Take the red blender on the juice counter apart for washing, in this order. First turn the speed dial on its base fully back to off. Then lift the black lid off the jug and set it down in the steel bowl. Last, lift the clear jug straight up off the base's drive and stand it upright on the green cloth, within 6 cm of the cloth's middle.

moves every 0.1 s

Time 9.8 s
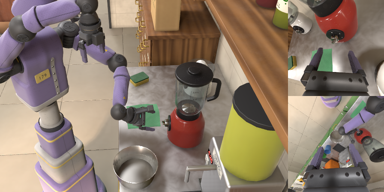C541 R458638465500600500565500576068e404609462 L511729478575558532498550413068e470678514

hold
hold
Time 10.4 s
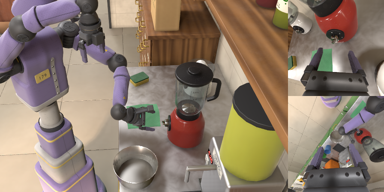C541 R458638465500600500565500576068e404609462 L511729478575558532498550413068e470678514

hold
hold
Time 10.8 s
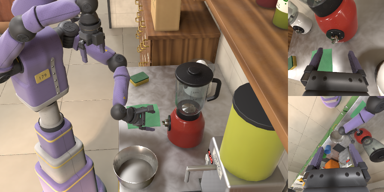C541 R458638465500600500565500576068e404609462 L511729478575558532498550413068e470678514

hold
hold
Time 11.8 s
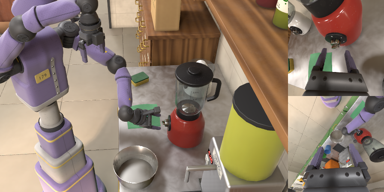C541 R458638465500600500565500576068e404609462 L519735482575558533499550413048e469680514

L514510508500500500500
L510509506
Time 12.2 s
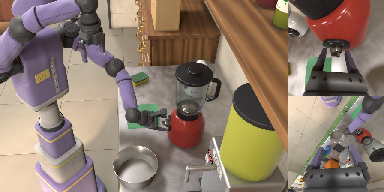C541 R458638465500600500565500576068e404609462 L525740485574558533500550413048e467683512

hold
hold
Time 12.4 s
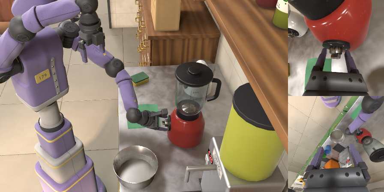C541 R458638465500600500565500576068e404609462 L526740485574558533499550413048e467683512

L498499501500500500460
L498499501500500500460
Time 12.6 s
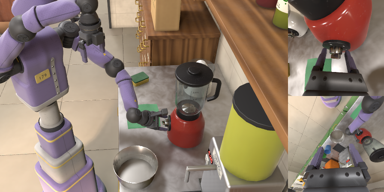C541 R458638465500600500565500576068e404609462 L526740485574558533499550413048e467683512

L497498500500500500460
L497498500500500500461
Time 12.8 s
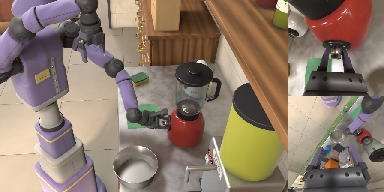C541 R458638465500600500565500576068e404609462 L526740486574558533500550413033e467683512

hold
L497498500
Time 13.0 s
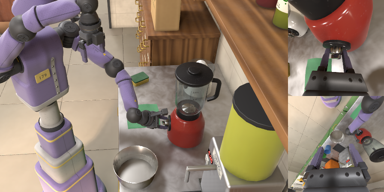C541 R458638465500600500565500576068e404609462 L526740486574558533500550413033e467683512

hold
hold
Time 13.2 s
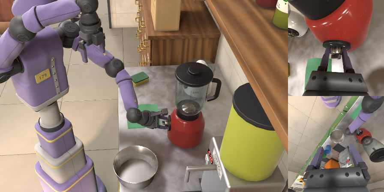C541 R458638465500600500565500576068e404609462 L526740486574558533500550413032e467683512

hold
L497498500499500500500
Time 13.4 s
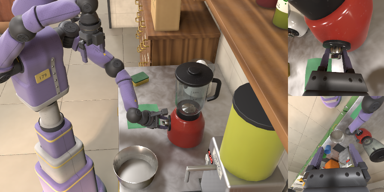C541 R458638465500600500565500576068e404609462 L526740486574558533500550413032e467683512

L497498499495500500500
L497498499489499500500
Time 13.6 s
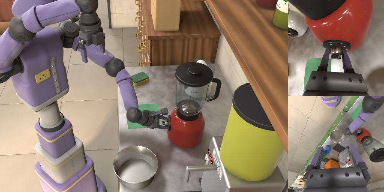C541 R458638465500600500565500576068e404609462 L526740486574559532500547412032e468683513

L497498498485499500500
L497498498483499499500
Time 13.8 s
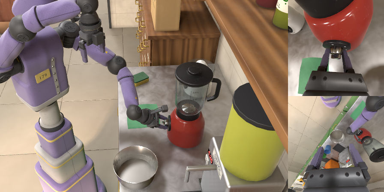C541 R458638465500600500565500576068e404609462 L526740485574562525501537407032e469682517

L497498498483499499500
L497497499483499500500
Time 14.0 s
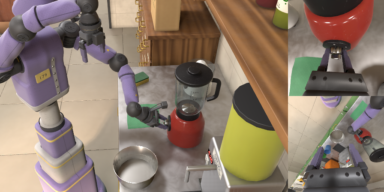C541 R458638465500600500565500576068e404609462 L525740485574564518502524403032e471682521

L497497499482500500500
L497497499482500499500
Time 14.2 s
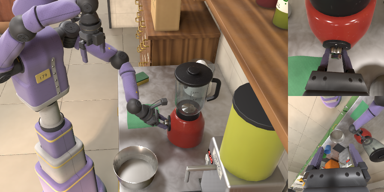C541 R458638465500600500565500576068e404609462 L525740484574566509503510401032e472681526

L497497499483499499500
L497497499483499499500
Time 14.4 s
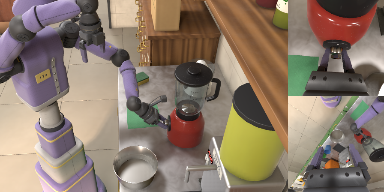C541 R458637465500600500565500576068e404609462 L525740484575566501504497400032e472682530

L498497500482499499500
L498497500482499500500
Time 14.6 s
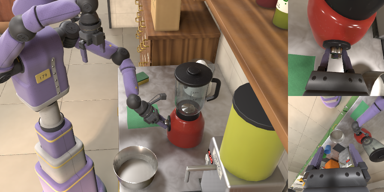C541 R458637465500600500565500576068e404609462 L525740484575565492505482402032e472682534

L498497500483499500500
L498497500483499499500
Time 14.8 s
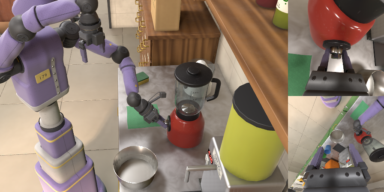C541 R458637465500600500565500576068e404609462 L525740484575564483505469405032e471682537

L498497500483499499500
L498497501484499499500
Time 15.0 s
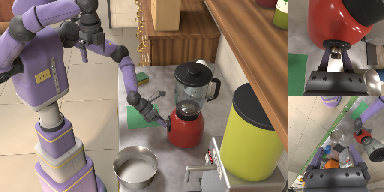C541 R458638465500600500565500576068e404609462 L525740483576561476506456410032e470683540

L498497501488499499500
L498497501493499499500e499500501
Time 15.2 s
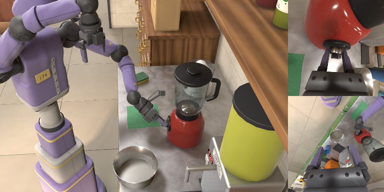C541 R458638465500600500565500576068e404609462 L525740483576558470506448415032e470684542

L498498501496499499500
hold
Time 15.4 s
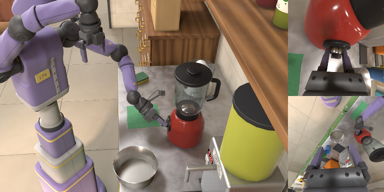C541 R457637465500600500565500576068e404609462 L525740483576556469506446416032e469684542

hold
L498498501499500500500
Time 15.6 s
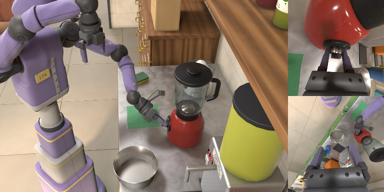C541 R458638465500600500565500576068e404609462 L525740483576556469506445416032e469684542

hold
hold
L498498501499500500516
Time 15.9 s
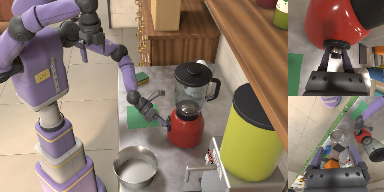C541 R458638465500600500565500576068e404609462 L525740483576556468506445416032e470684542

hold
hold
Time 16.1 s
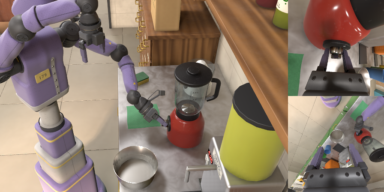C541 R458638465500600500565500576068e404609462 L525740483576556468506445417042e470684543

hold
hold
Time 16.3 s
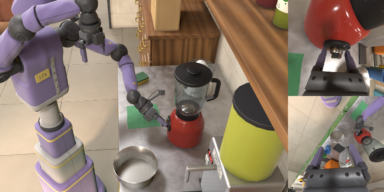C541 R457637465500600500565500576068e404609462 L525740484576556468506445417048e469684543

hold
hold
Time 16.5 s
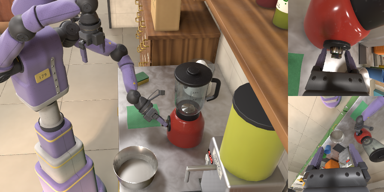C541 R458638465500600500565500576068e404609462 L525740483576556468506445417048e469684543

hold
hold
hold
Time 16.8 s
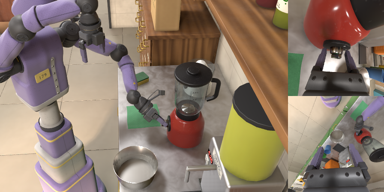C541 R458638465500600500565500576068e404609462 L525740483576556468506445417048e469684543

L490492504500500499518
L481483507
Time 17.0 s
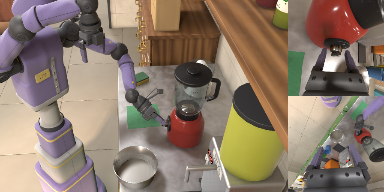C541 R458638465500600500565500576068e404609462 L523737484577556468506445417051e469683544

L478471509502500500500
L481460509505501501500
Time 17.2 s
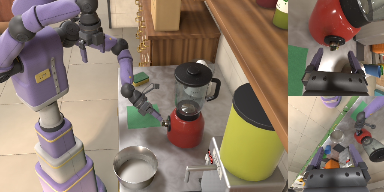C541 R458638465500600500565500576068e404609462 L518730487576557469506447416066e470680549

L489452505507502501500
L497447501509503500500
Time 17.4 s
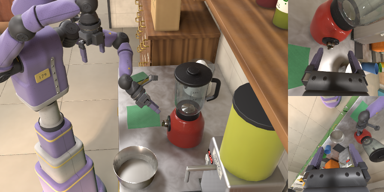C541 R457638465500600500565500576068e404609462 L516719487575559471505452413066e471674553

L501446499509503501500
L501446500509502501500
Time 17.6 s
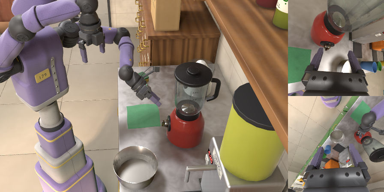C541 R458638465500600500565500576068e404609462 L517708487574562474503458409066e472669554

L501445500510503500500
L501445500510503501500
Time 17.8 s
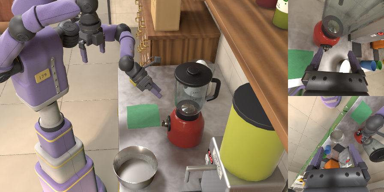C541 R458638465500600500565500576068e404609462 L518696487573564477501465406066e473665554

L500446500509502501500
L500446500509502500500
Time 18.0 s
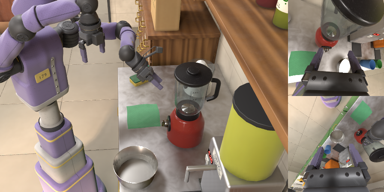C541 R458638465500600500565500576068e404609462 L518684487572567480500472404066e474660552

L502447500509503500500e506477485
L505448500510503501500
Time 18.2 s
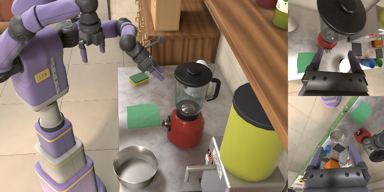C541 R458638465500600500565500576068e404609462 L519672487571568483498479402066e476655549

L516454499511503501500
L529463498511503501500
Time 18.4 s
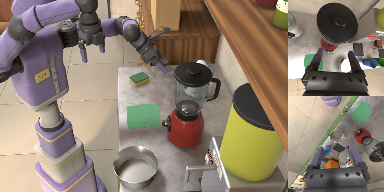C541 R457638465500600500565500576068e404609462 L524662487569571488495487401066e477651544

L540477497510503500500
L543490496509502500500
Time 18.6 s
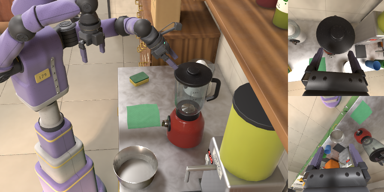C541 R458638465500600500565500576068e404609462 L534659486568573491493494400066e477647538

L534496497507501499500
L522498498504501498500
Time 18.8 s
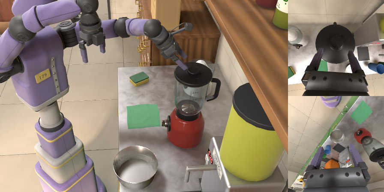C541 R458638465500600500565500576068e404609462 L541658486568573494492499400066e477645531

L510498500
L502499501501500499500
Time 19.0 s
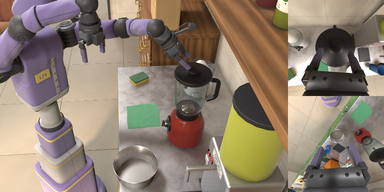C541 R458638465500600500565500576068e404609462 L543658485568573494491500400066e477644529

hold
hold
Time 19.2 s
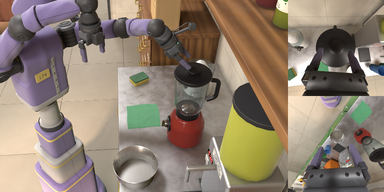C541 R457637465500600500565500576068e404609462 L543657486568573494491500400066e477644529

hold
hold
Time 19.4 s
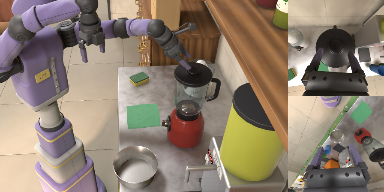C541 R458638465500600500565500576068e404609462 L543658486568573494491500400066e477644529

L497501501
hold
